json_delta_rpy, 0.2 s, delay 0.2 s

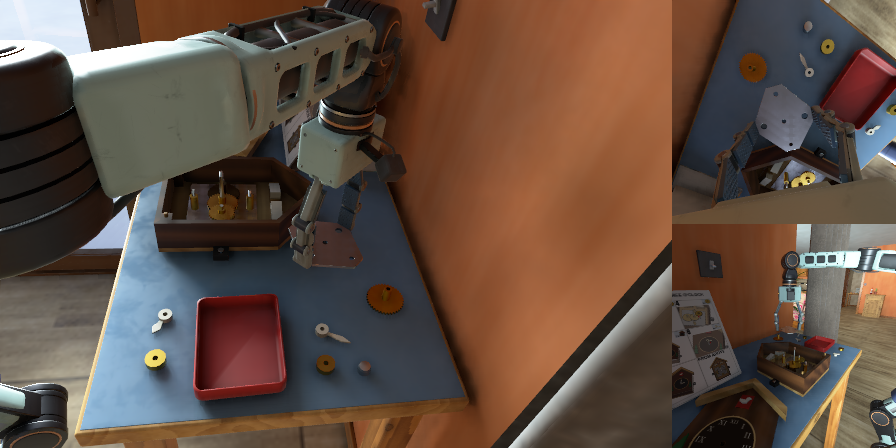R 618 55 100, -1 0 -100, -81 -59 1, 92. Camera 426 -377 540, 32 68 -66, 94 -32 13

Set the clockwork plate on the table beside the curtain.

{"arm": {"position": {"x": 0.1, "y": -0.3, "z": -25.4}, "grip": 0.59}}
